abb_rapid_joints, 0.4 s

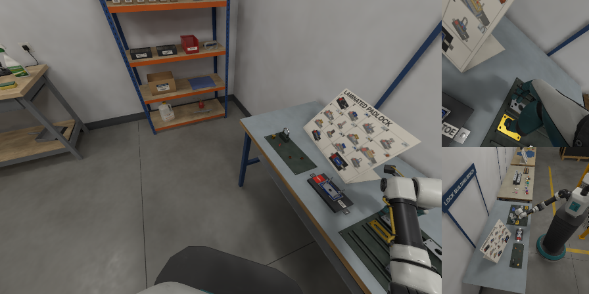R joints 23 33 75 12 -82 46, 480 -524 66, -12 16 -98, 57 -80 -20, 43, tips 15 17 124, 24 76 125, 6 75 125, -10 40 66, -21 39 59. Torso joints 441. Base. Camera 69 15 691, 66 19 -73, 26 -96 0
MoveAbsJ [22.5,32.8,75.3,11.8,-82.0,45.7], vmax, fine, tool0;
g_MoveTo 43.1;
Set_thumb [15.1,17.5,124.3];
Set_index [23.8,75.8,125.2];
Set_middle [5.9,75.4,125.2];
Set_ring [-10.0,40.0,65.7];
Set_little [-21.1,38.9,59.2];
Set_torso [441.3];
Set_base [0.0,0.0,0.0];

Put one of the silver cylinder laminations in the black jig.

MoveAbsJ [22.9,36.7,67.5,17.8,-77.1,42.4], vmax, fine, tool0;
g_MoveTo 43.4;
Set_thumb [15.2,17.4,124.7];
Set_index [23.8,76.4,125.1];
Set_middle [5.9,76.2,125.0];
Set_ring [-10.1,40.0,66.8];
Set_little [-21.3,38.9,60.1];
